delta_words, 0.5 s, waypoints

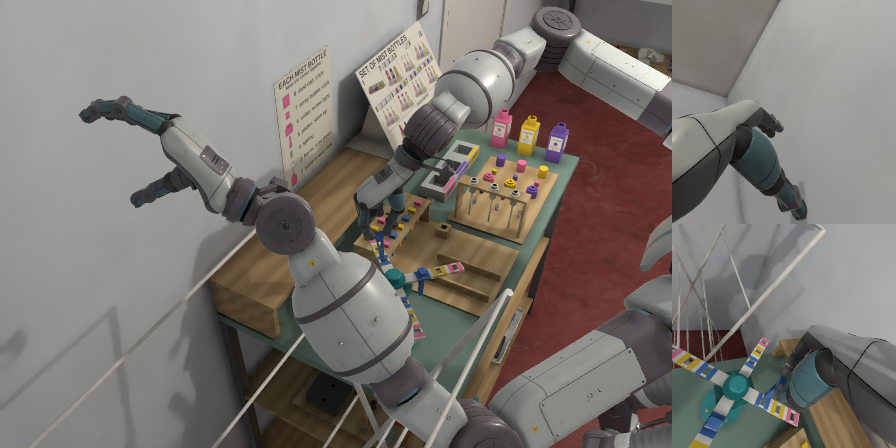R 65 860 968, 2 100 0, -97 2 -25, 5, tips 22 41 153, 23 77 155, 9 56 79. L -319 457 685, -97 18 16, 17 98 -10, 119, tips 21 14 152, 30 -130 154, 6 -130 154. Camera 1158, -2 65 76, 100 4 0

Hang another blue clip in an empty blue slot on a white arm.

R right 8 down 7 away 3 close 5t501509497i501491498m500500500 L right 0i500500500m500500500
